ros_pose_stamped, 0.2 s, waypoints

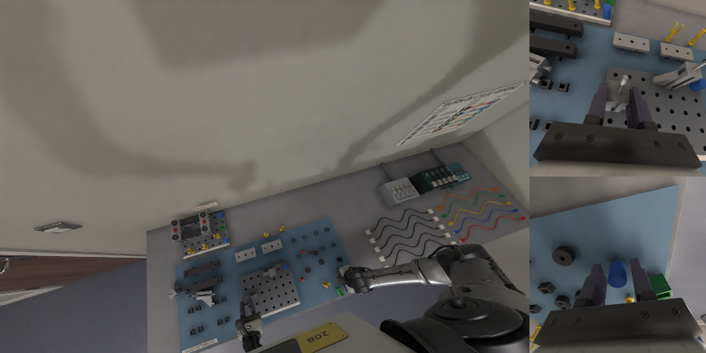R 40 -349 43, 0 0 -100, -100 2 0, 38. L 83 104 107, 85 -2 -53, -2 -100 0, 30. Base. Camera 218 -18 1010, 41 -13 -90, -30 -95 0
right_pose: {position: {x: 0.0404, y: -0.3491, z: 0.0425}, orientation: {x: -0.700, y: 0.715, z: 0.002, w: 0.000}}
right_gripper: {position: 0.0378}
left_pose: {position: {x: 0.0825, y: 0.1042, z: 0.1066}, orientation: {x: 0.875, y: -0.007, z: 0.485, w: 0.006}}
left_gripper: {position: 0.0297}
base: {forward: 0.0000, left: 0.0000, turn_left: 0.000}

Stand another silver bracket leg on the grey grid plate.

right_pose: {position: {x: 0.0403, y: -0.3496, z: 0.0430}, orientation: {x: -0.699, y: 0.715, z: 0.003, w: 0.001}}
right_gripper: {position: 0.0017}
left_pose: {position: {x: 0.0830, y: 0.1043, z: 0.1021}, orientation: {x: 0.879, y: -0.008, z: 0.477, w: 0.006}}
left_gripper: {position: 0.0397}
